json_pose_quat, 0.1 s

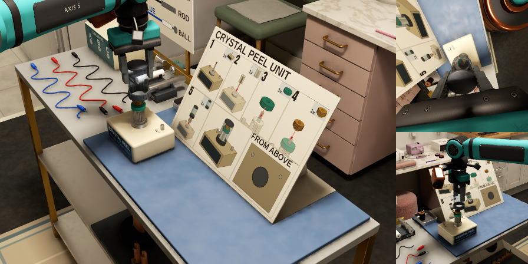R 618 16 215, 0 -1 -100, -89 46 -1, 50. Camera -167 -750 820, 65 49 -58, 60 -80 0
{"arm": {"position": [0.618, 0.016, 0.215], "rotation": [0.003, 0.520, -0.854, 0.005], "gripper": 0.050}}

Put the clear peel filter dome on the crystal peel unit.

{"arm": {"position": [0.621, 0.027, 0.208], "rotation": [-0.001, 0.578, -0.816, 0.001], "gripper": 0.040}}
